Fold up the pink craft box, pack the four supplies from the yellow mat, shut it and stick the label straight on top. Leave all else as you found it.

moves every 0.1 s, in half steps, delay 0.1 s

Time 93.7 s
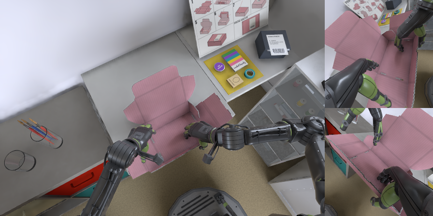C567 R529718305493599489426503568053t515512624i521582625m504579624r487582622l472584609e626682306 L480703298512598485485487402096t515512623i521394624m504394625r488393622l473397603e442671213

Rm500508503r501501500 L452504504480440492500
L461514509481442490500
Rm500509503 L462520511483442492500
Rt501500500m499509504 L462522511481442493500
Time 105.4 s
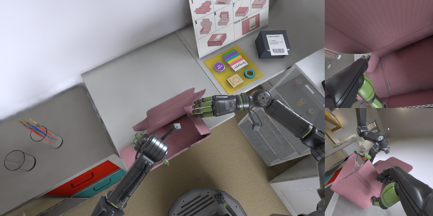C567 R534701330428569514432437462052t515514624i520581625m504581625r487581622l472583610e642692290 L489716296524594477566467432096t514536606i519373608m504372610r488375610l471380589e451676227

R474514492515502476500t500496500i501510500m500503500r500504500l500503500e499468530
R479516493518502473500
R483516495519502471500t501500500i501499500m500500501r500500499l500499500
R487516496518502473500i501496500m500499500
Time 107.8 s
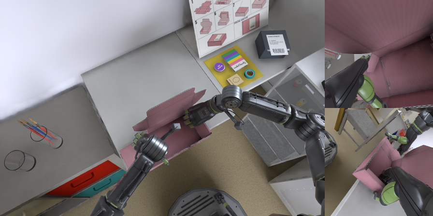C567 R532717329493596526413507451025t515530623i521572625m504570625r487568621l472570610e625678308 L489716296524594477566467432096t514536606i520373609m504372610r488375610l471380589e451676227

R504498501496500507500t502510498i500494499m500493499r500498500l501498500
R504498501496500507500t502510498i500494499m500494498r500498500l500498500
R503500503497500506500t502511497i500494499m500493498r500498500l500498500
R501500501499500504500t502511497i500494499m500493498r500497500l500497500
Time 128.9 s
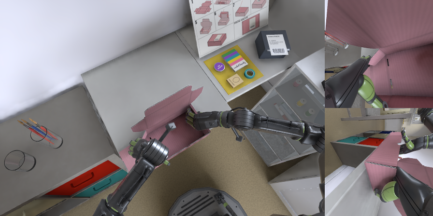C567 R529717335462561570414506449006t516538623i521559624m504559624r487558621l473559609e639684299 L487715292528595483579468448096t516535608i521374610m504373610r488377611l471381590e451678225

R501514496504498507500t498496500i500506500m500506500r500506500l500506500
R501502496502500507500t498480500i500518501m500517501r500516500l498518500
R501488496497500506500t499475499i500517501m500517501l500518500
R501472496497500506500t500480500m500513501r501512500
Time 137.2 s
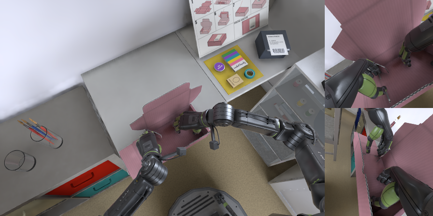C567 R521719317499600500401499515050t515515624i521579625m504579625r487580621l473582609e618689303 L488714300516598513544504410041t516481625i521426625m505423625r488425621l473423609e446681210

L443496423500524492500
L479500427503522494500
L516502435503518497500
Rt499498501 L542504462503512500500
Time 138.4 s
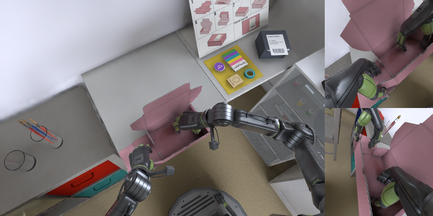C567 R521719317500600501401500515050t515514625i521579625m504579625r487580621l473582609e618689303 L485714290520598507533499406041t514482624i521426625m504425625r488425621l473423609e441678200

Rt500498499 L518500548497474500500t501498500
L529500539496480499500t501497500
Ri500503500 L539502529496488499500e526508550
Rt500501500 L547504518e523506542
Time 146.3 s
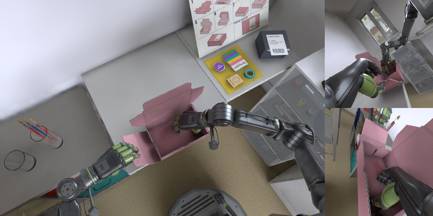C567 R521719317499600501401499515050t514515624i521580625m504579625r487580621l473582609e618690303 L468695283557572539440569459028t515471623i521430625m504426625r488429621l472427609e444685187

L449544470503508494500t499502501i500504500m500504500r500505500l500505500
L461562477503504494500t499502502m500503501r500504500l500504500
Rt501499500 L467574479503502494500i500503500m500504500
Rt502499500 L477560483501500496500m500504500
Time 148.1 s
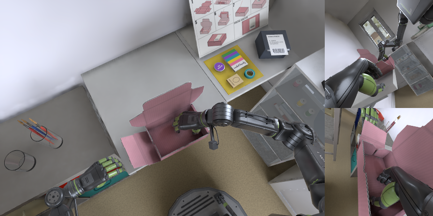C567 R521719317499600501401499515050t516514625i521579626m504579625r487580621l473582609e618690303 L455712275564567539443574465020t515471624i521436625m504435625r488435621l473433609e446689189

R511528497 L528506546514492508500e512512511
Rt501500500 L532500542513492507500e510510504
L535484533510492507500
L537470525506492508500t500502500i500498500m500498500r500498500l500498500
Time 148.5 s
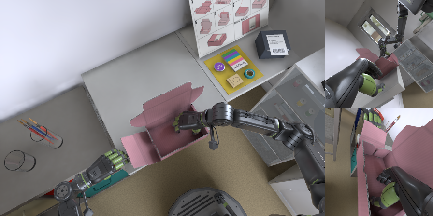C567 R521719317499600501401499515050t516514625i521579626m504579625r487580621l473582609e618690303 L460713285557566549441574469020t515471624i521436625m504435625r488435621l473433609e449692192

Rt500501500 L534460522504492510500
L533458523504490510500t500505500i500495500m500495500r500496500l500496500
Rm500502501 L536462526507490510500
Rt499501500 L540468530507490510500t500505500i500495500m500494500r500495500l500495500
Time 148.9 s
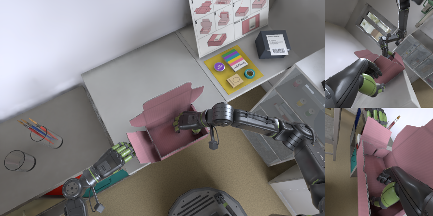C567 R521719317499600501401499515050t516514624i521579626m504579625r487580621l473582609e618690303 L467706290549568555438571467025t515473624i521433625m504433625r488433621l473431609e448692189

L543474533509488511500m500495500
L543480536509488511500t500505500i500495500m500493500r500495500l500494500e500498503
Ri500496499m500502500 L542486532507490510500m501493501l500496500
Rt499501500 L539490529507492507500t500506500i500495500m501492501r500495500l500495500
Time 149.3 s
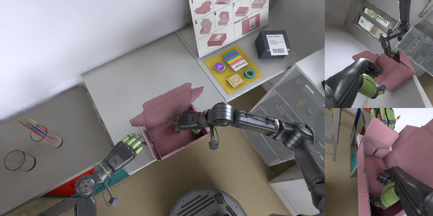C567 R521719317499600501401499515050t516514624i521579626m504579625r487580621l473582609e618690303 L475700298538568562435568466035t515478624i521428625m504427625r488428621l473426609e449692189

L534498525506494506500i500496500
Ri501495500 L530502523503496506500t500505500i500492500m500497500r500495500l500495500
L529504522502496507500t500504500i500489501r500495500l500496500
Rt499501500 L527506521500496511500t500505500i500486501m499498500r500495500l500495500
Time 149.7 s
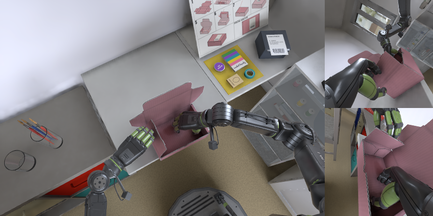C567 R521719317500600501401500515051t516514624i521580625m504580625r487580621l473582609e617689303 L482699303532567567433566465045t515484624i521427625m505420626r488422621l473420609e450693192

Rt498501500m501502501 L527510518495498520500i500488500r500496500
R510528496 L524512515491498524500t500505500i500489500m500496500r500496500l500496500
L520512514489498528500i501492499
Ri500494501m500501502 L516514512488498530500t500501500i501497500m500499500r500499500l500499500
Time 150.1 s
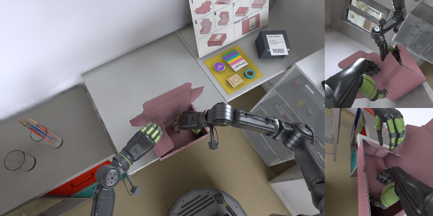C567 R521719317500600500401500515051t516514624i521580625m504580625r487580621l473582609e618689303 L487701307521573565426556461058t515489624i520413625m504418626r488417622l473415609e448690196

L513516510488500530500i501501500e484468529
L510516507486500529500t501497500i500504501m500503500r500503500l500503500
Rt498501500 L504516504486500529500i500506500
L501518501486500526500t500496500m500504500r500504500l500504500
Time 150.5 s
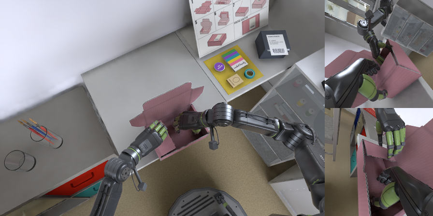C567 R521719317499600501401499515050t515514624i521579626m504579626r487580621l473582609e618690303 L489706309501583556416531456060t515489624i521411625m504417626r488417622l473415609e445683204

Rt497501500 L501518501483500523500t500501500i500499500m500501500
L501516501481500520500t500490499i500504500m500504499r500502500l500502500
Ri501495499 L501514501479500516500t502476496i500512500m500507498
Rt497502500 L500516500479502513500t502470493i500516499m500509498r500502500l500502500
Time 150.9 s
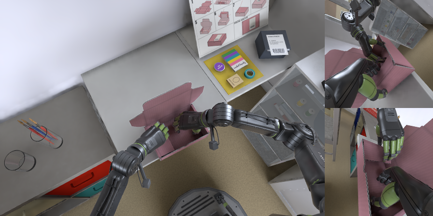C567 R521719317499600501401498515050t515514624i521579626m504579626r487580621l473582609e618690303 L489709309488588545412511454052t515484624i521413625m504421625r488420622l473418609e445680211

L500516500479502510500t502477494i500515499r500502500
Rm500502501 L504516501479500507500t503477494i500515498m500509499r500506500l500505500
Ri500498500 L507516501479500507500t505478494i500514498m500510499r500507500l500507500
Rm501502501 L507518501480500506500t506478494i500513498m500510499r500507500l500507500
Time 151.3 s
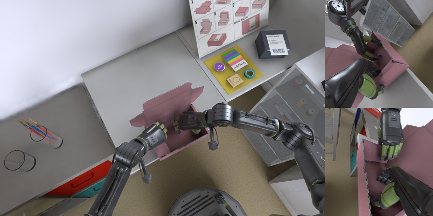C567 R521719317500600501401499515049t515514624i522577625m504579625r487580621l473582609e618690303 L488712308481593533412499453031t513472622i521424625m504428624r488422622l473421609e446677216

Ri500499500 L506520500482500505500t506477493i500511498m500509498r500506500l500506500
L506522500483502503500t507476492i500509498m500508498r500505500l500505500
L507524498486502500500t506477492i500509498m500505499
Ri499499500 L506524497t506474490i500511497m501507498r500503500l500503500
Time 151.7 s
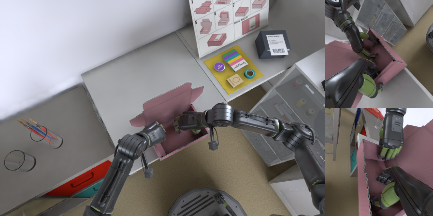C567 R521719317500600501401500515049t515515624i521578625m504580625r487580621l473582609e618690303 L487713308476595520412488454018t512467621i521433624m503435624r488432622l473430609e448674222

L503526497494500494500t506472489i500512496m501508498r500503500l500503500
Ri499500501 L501526496498500493500t507471489m501509498
Rt498500500 L500526494500502492500t507471488i499513496
L500526494500502492500t507470487m501510497
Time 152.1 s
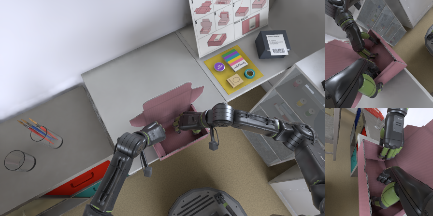C567 R521719316500600501401500515049t514515624i521578625m504580625r487580621l473582609e618690303 L487713307478595520412490453017t512466621i521433624m504434624r488434622l473433609e447675221

Rm501500501 L500526494498502493500i500515495
Ri500501500 L500526494498502493500t508470486m501512496
Rt499499500 L497526494498502493500
Rm500499501 L498526493498502493500t508470485i499517494
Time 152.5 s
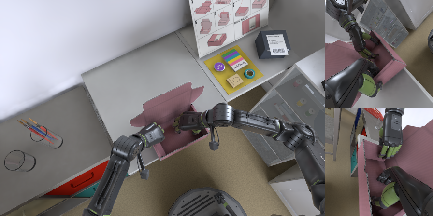C567 R521719316499600501401499515049t514515624i520578625m504580625r487580621l473582609e618690303 L486713307483596523412496453016t511463621i521432624m504433625r488435622l473433609e446676218

Ri501501501 L500526494500502497500t508470485i499518494r500506498
Rt499498501i501502501 L503528494503502503500
Rt500498501 L503528494503502508500
Rm500499501 L504530496502502513500
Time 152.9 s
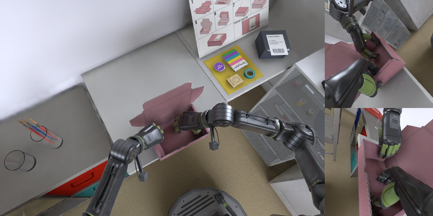C567 R521719316499600501401499515049t514515624i521578625m505580625r487580621l473582609e618690303 L486713307485595528411499454014t511462620i520432624m504433625r487435621l473433609e446677216

L504532496503502514500
Ri501503500 L504532496503502514500t509469484m501513495
Rt500497500m499498501 L501532496
L500532497496500504500r500503499
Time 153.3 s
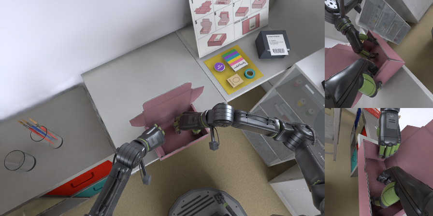C567 R521719316499600501401499515048t514516625i521578626m505580626r487580621l473582609e618690303 L486713307476591534412493454015t511462620i520432624m504433625r487437621l473433609e445677215

Ri501503500
Rt500496500
Rt501496500m500498500
Ri500503500
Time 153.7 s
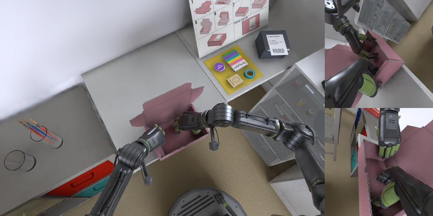C567 R521719316499600501401499515049t514515624i521579625m504580625r487580621l473582609e617690303 L486713307474590534412493453014t511462620i520432624m504433625r487437621l473433609e445677215

hold
hold
Rm500497501
Rt502496500
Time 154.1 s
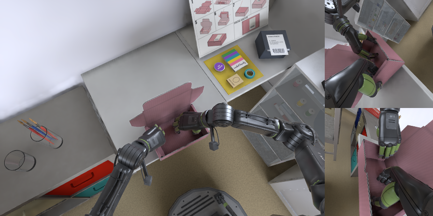C567 R521719316500600501401499515049t514515624i521579625m504580625r487580621l473582609e617690303 L486713307474590534412493453014t511462620i520433624m504434625r487437621l473433609e445677215

Rt502495500
hold
hold
Ri499503501
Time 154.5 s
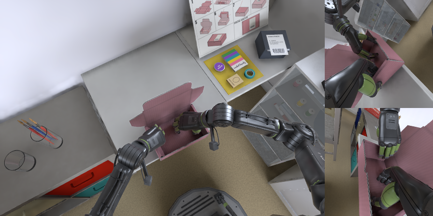C567 R521719316499600501401499514051t515514624i521579625m504580625r487580621l473582609e618690303 L486713307474590534412493453013t511462620i520433624m504434624r487437621l473433609e445677215

Rm500497501
hold
Rt501498501
Rt501499501
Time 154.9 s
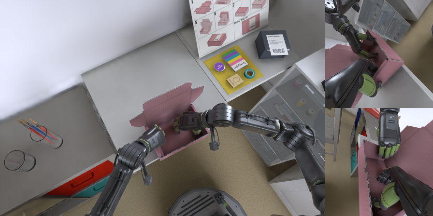C567 R521719316499600501401499514052t515512624i521579626m504580625r487580621l473582609e618690303 L486713307474590534412492453012t511461620i520434623m504435624r487437621l473433609e445677215

hold
Rt501500500
Rt501500500m500497500 Lt509473486r501501500
Rt501501500 Lt509472486i500514496m500511497r501503499l499504500
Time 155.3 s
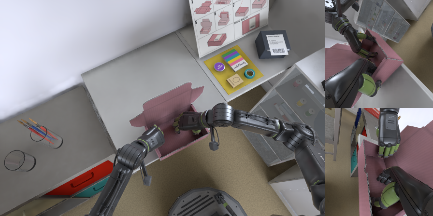C567 R521719316499600501401499514052t515512625i521579626m504579626r487580621l473582609e618690303 L485714306473590534412492453004t510457618i520438622m504438623r487438620l473433609e445677214

Ri500504500m501497500 Lt509473487m500510497
L510520501492502500500t504487495i500506498m500505499r500501500l500501500
Rt501502500 L514510503487502504500t500500499i500499499m501499499r499499500l501497500
L517504505487500507500t500502499i500497499m501497499r499497500l501494500
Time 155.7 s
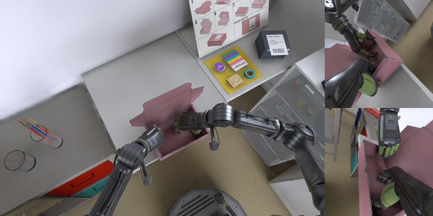C567 R521719316499600501401499515052t515513625i521579625m504579625r487580621l473582609e618690303 L485713306473591533412491453004t510458619i520439623m504439624r488439620l472436609e445677215

L519498507489500506500t501503499i500495500m500495499r500495500l500493500
Rt501503500 L513494507t502500499m500495500r500495500
Li500501500l500497500
Rt500504500 L506500503497500497500t501494499i500503500
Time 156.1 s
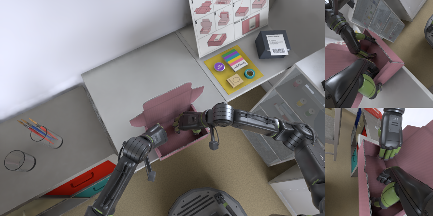C567 R521719316499600500401499514052t516512625i521579625m504579625r487580621l473582609e618690303 L487713307469592526413483454018t509467620i520434622m504435623r487434620l473429609e447675220

Ri499504501 L506506503496500493500t501493498
Rt500505500 L506510503494500489500t501492498
R508528500498500493500 L507516504493500485500i500501500
Rt500505500 L507518504491500486500t503491498
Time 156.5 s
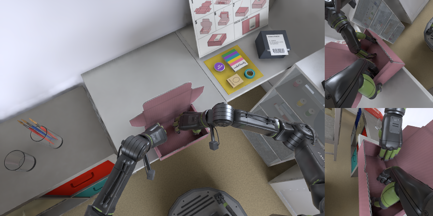C567 R521719316499600500401499514051t516513625i521579625m504579625r487580621l473582609e618690303 L487714307473593523413485454016t508467620i520437622m504433623r487433620l473428609e447676221

Ri499504500 L506516506494500489500t504493499i501497501m500497502r500499501l499501500
Rm500499500 L506512506t507508504i501497503m500501502r500503501l499504500
L506510503500500494500t507509505
L504506501m500504501r500504500l500505500
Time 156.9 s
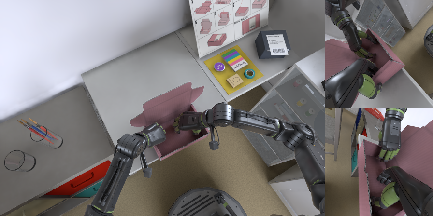C567 R521719316500600500401500514050t515514625i521580625m504578625r487580621l473582609e618689303 L487716307480596519412490454022t511471622i521435625m504432625r487434621l472430609e448677221

Rm499499501 L499500501501500496500t502504501i500504500m500504500r500505500l500506500
Rt499504500m499499501 L497498500501500496500i500505500m500505500
Ri499503501 L496498499501500496500i500505500m500505500r500504500l500506500
Rt499504499m499500501 L497500500501500496500i500505500m500505500r500505500l500506500
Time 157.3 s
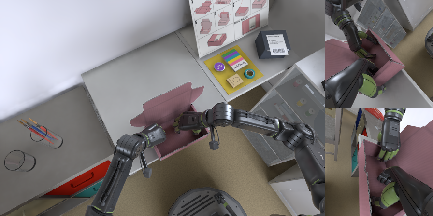C567 R521719316500600500401500514050t515515625i521580625m504579625r487580621l473582609e618689303 L487717307482596519412493454024t515476624i521437625m504437625r487439621l472436609e448677220

L497500500501500496500i500505500m500505500r500505500l500506500
Rt499503499m500500501 L497500500503500497500i500505500m500505500r500505500l500506500
Rt500501500m500501501 L497500500i500505500m500505500r500505500l500506500
Ri500503500 L497500500i500506500m500505500r500505500
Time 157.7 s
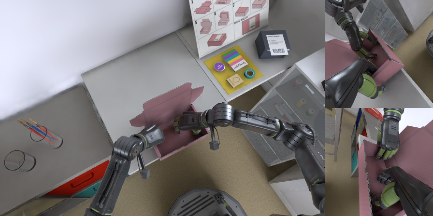C567 R521719316499600500401499514046t515517624i520579625m504578625r487580621l473582609e618690303 L487716306485597521412496453018t515476624i521444626m504444625r487445622l472444610e447678218

Rt500499500 Lt500498500i500501500m500503500r500501500l500503500
L494500500t501486497i500506497m500503498r501503499l500502500
Rt500498501m500502501 Lt503471491i499514493m500506496r501505498
Rt500497501i500503501 Lt505460481i498522488m500511493r501506497l501503499
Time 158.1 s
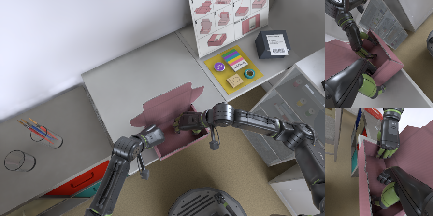C567 R521719316499600500401499514047t515517624i521580625m504578625r487580621l473582609e618690303 L487716306485597521411496454013t515473624i521446626m504446626r487446622l472447610e447678218

L496500499500500500500t505465482i498523488m501511493r501507497
Rt500496501 Lt505464481i498525487m501514493l501504499
Rt500495500 Ll501503499
Rm499503501
